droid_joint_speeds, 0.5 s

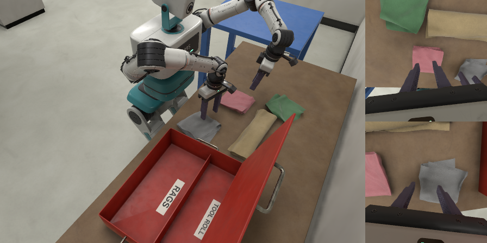R joints 138 22 -128 118 126 -62 85, 355 -107 60, -1 -4 -100, -25 -97 4, 66. L joints 125 16 -119 74 137 -93 -121, 462 98 148, -21 0 -98, 19 -98 -4, 39. Torso joints 286. Base. Camera 704 -803 904, -38 53 -76, 81 59 1

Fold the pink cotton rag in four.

[-0.21, 0.00, -0.01, 0.06, -0.26, 0.14, 0.23, 0.51, 0.00, 0.00, 0.00, 0.00, 0.00, 0.00, 0.00, 0.70, 0.001, 0.000, 0.000, 0.000]
